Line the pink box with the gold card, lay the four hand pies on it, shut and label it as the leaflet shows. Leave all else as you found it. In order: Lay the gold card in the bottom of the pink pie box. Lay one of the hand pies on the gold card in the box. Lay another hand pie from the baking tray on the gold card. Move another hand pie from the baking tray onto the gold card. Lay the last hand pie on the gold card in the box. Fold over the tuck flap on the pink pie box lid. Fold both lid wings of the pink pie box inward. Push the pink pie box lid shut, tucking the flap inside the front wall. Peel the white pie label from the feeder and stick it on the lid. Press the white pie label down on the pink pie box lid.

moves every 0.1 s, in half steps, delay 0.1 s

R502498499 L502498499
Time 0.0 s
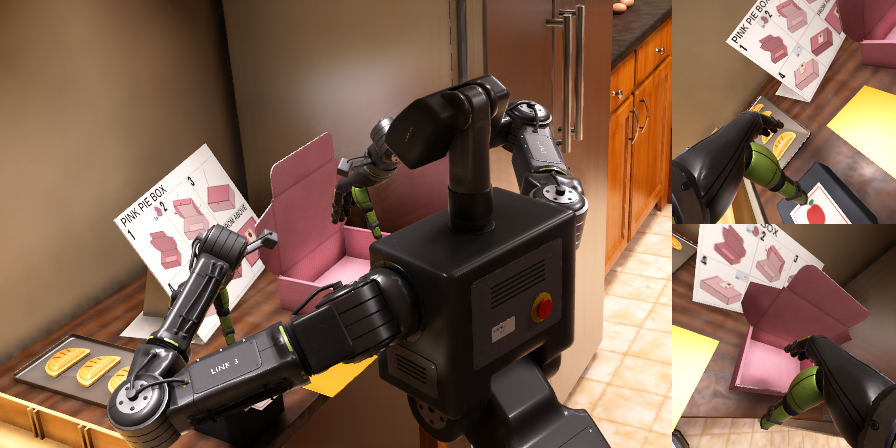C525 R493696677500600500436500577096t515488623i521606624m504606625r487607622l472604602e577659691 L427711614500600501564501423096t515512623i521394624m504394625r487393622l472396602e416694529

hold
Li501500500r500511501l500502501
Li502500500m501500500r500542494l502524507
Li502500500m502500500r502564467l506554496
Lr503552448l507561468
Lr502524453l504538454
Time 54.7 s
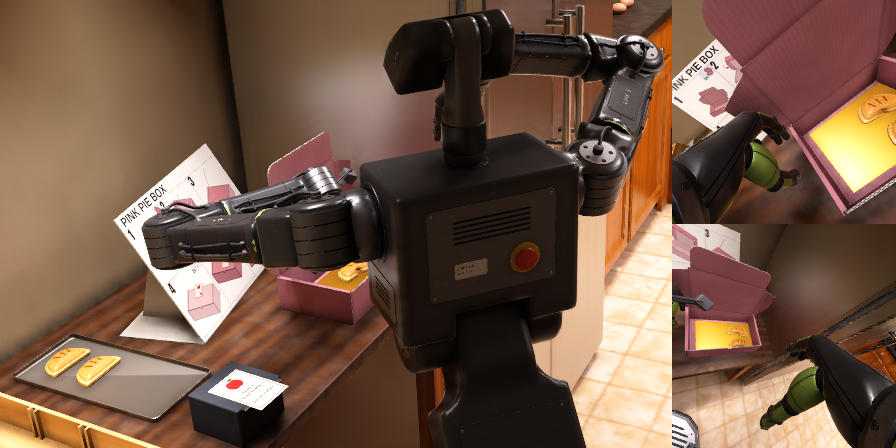C525 R541658673500600500471500596096t515488623i521606624m504606625r487607622l472604602e620626667 L464713676507599509578500437048t515485625i524422626m506421626r490459565l478461559e415666608

L399512412497506489500
L391514424496502493500
L386518437497500497500
L382522453496496499500
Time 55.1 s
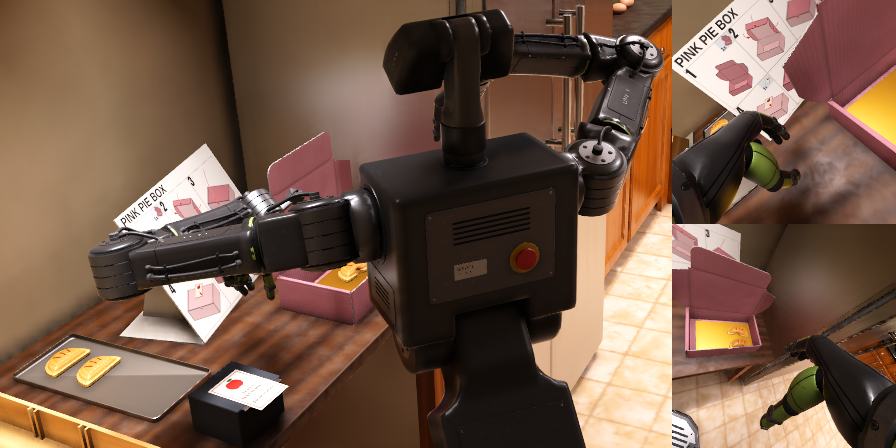C525 R541658673500600500471500596096t515488623i521606624m504606625r487607622l472604602e620626667 L440716655517598505574491433048t515485625i524422626m506421626r490459565l478461559e403660575

L377524464498494501500
L375522474497490505500
L373520481496488507500
L373516488497486510500
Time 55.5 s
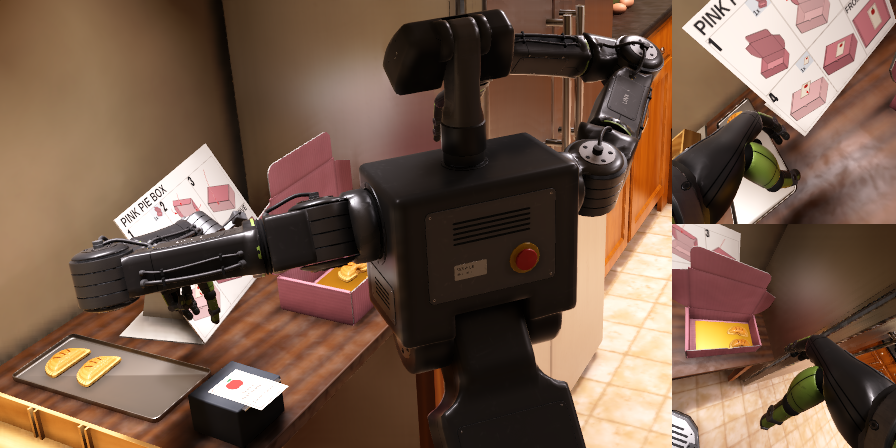C525 R541658673500600500471500596096t515488623i521606624m504606625r487607622l472604602e620626667 L414722647516599503577490437048t515485625i524422626m506421626r490459565l478461559e403654557

L373514490497484512500
L374512490496482514500
L378508493496480514500
L388504494497482512500
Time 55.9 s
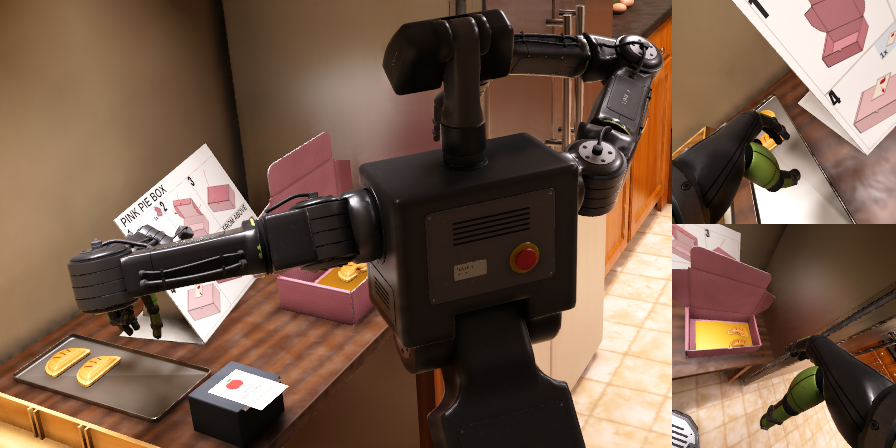C525 R541658673500600500471500596096t515488623i521606624m504606625r487607622l472604602e620626667 L389725645510599502583493444048t515485625i524422626m506421626r490459565l478461559e403654556

L404500494497484512500e496504524
L431498495497488510500
L457496497498492508500
L480498497499496504500
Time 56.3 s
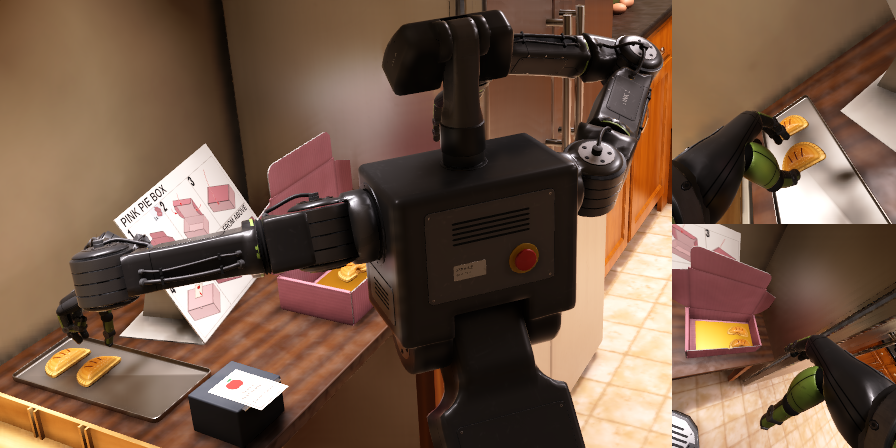C525 R540658673500600500471500596096t515488623i521606624m504606625r487607622l472604602e620626667 L364727644502600500590499456048t515485625i524422626m506421626r490459565l478461559e402655560

hold
hold
hold
hold
L504510501500502500500t500507500i500493500m500493500
